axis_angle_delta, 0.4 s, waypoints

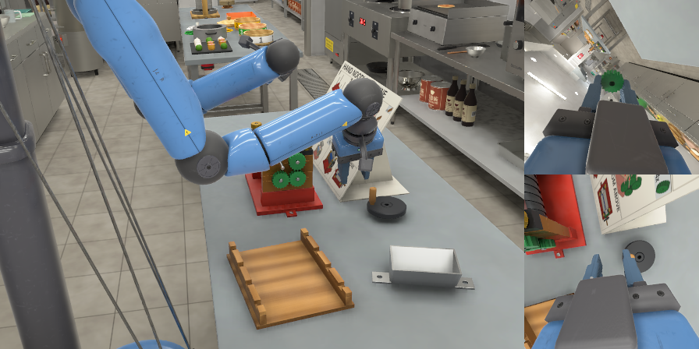R 571 -159 102, 19 38 -90, 97 -21 12, 39. L 524 203 265, 22 91 -34, -77 -5 -63, 36. Base. Camera 0 -1063 600, 33 84 -42, 92 -38 -4

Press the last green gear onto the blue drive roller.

right position: 1.6 -0.5 0.6; rotation: -0.44 -0.14 0.89 31.6
left position: 0.0 0.0 0.0; rotation: -0.15 0.99 0.05 0.5; gripper: 0.0
base: 0.0 0.0 0.0
